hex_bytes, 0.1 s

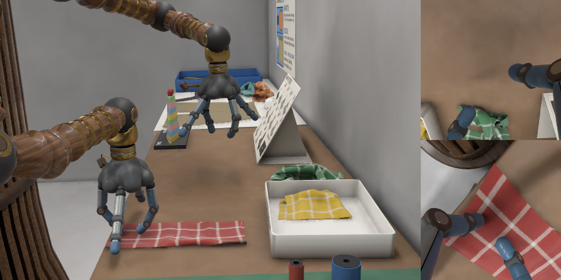R -218 499 1083, 0 100 0, 100 0 -6, 30, tips 0 -27 180, 146 0 157, 0 23 179, -146 0 158. L 18 358 1467, 1 100 -1, -61 1 79, 70, tips 0 45 179, 146 0 158, 0 -45 179, -146 0 157. Base. Camera 522, -1 26 97, 100 4 0

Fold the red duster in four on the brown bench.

80082B7D78008007F2CB28007DD7F88008008008008357FE800800800800800800800800800A3F800800800800800800800800800800800800800800800
